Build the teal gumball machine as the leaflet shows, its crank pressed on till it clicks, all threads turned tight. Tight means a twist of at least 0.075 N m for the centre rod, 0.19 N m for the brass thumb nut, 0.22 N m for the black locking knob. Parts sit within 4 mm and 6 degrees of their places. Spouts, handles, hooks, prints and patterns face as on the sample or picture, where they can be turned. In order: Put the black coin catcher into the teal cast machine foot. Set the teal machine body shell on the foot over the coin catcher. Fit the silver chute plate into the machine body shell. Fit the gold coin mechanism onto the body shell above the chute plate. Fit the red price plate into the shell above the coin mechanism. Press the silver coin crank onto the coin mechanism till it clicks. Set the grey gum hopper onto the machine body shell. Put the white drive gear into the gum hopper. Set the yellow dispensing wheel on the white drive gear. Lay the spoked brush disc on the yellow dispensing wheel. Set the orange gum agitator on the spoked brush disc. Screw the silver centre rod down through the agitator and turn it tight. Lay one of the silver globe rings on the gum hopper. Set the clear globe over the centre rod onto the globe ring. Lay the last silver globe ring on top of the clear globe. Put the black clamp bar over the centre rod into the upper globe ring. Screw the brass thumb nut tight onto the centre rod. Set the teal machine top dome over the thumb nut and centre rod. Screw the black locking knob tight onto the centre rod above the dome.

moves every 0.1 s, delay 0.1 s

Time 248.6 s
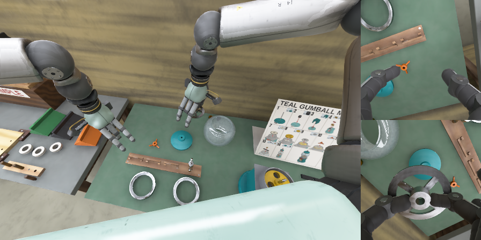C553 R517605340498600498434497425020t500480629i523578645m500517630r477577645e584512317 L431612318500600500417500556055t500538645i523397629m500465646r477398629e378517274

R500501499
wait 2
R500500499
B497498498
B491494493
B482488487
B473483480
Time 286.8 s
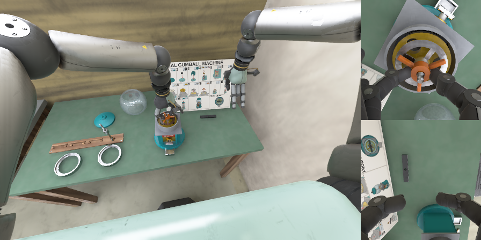C553 R564613375500600500515500401035t500472629i523599632m500526631r477603629e597518313 L483628353503600501418503443021t500520645i523422645m500481647r477421645e431526306

L500491499t500501499m500500499
L500486499m500499500
L499482498t500505500i500498499m500495500r500498499
L499480498t500508500i500487493m500492500r500488493
L499481499i500483490m500494500r500484490
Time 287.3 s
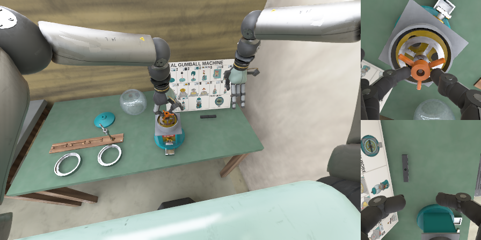C553 R564613375500600500515500401035t500472629i523599632m500526631r477603629e597518313 L483620353503600501418503443029t500524645i523419644m500477646r477418644e430521305

L499487499i500483489r500483489e502490497
L499493499t500502500i500487490r500487491
L500498499i500491493r500491493
Li500494495
hold
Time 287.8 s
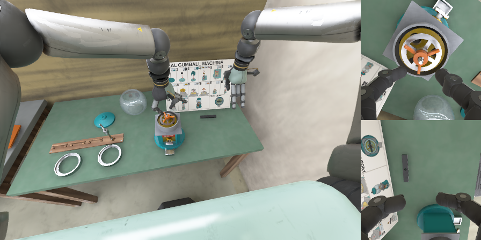C553 R564613375500600500515500401035t500472629i523599632m500526631r477603629e597518313 L483616353503600501418503443037t500528645i523398630m500474646r477399631e430518304

L498501499t500502500m500498500r500498498
L491501498t500503500i500499499m500496500
L481501497500501500500i500498498
L469500497m500498500r500497497
L461500496500502500500
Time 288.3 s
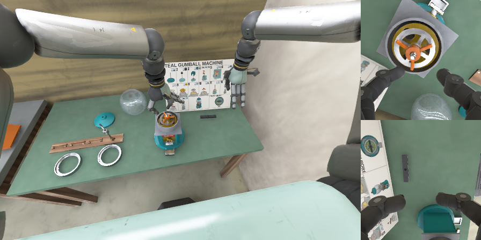C553 R564613375500600500515500401035t500472629i523599632m500526631r477603629e597518313 L475616353503600501417503444043t500531645i523399631m500470646r477399631e424518302

L454500495e468495489
L451500495500502500500e468494487
L450501495500502500500e468496486
L450501496500502501500
L451501496500502501500
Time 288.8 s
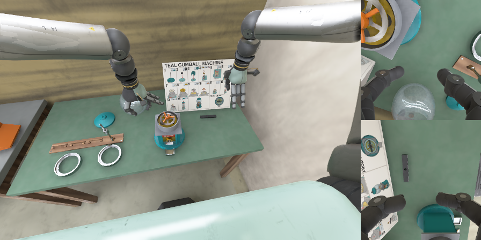C553 R564613375500600500515500401035t500472629i523599632m500526631r477603629e597518313 L449616351502600501415502447043t500531645i523399631m500470646r477399631e405515295

L451500495500502501500
L450500495500503500500e470506484
L451500496500503500500e472507484
L450502496500502501500
L452503496500502501500
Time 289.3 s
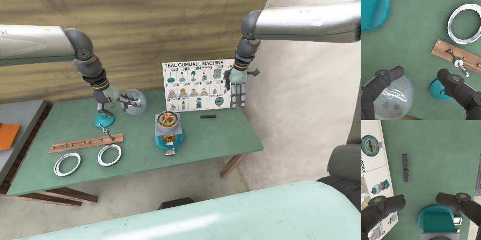C553 R564613375500600500515500401035t500472629i523599632m500526631r477603629e598518313 L421617349502600500413502451043t500531645i523399631m500470646r477399631e390517286

L453508496500502501500e479512487
L455515496500502501500e481517490
L463527497500503501500
L474536498500503500500e490525500
L487540499500502500500e494528504
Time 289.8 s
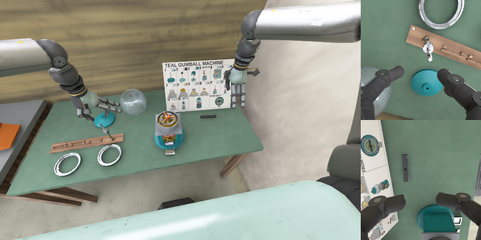C553 R564613375500600500515500401035t500472629i523599632m500526631r477603629e598518313 L400628347501600500410501456043t500531645i523399631m500470646r477400631e381527281

L496541499501502501500e497529506
L501532499501502501500e499524505
L501521499e499518503
L501510499
hold
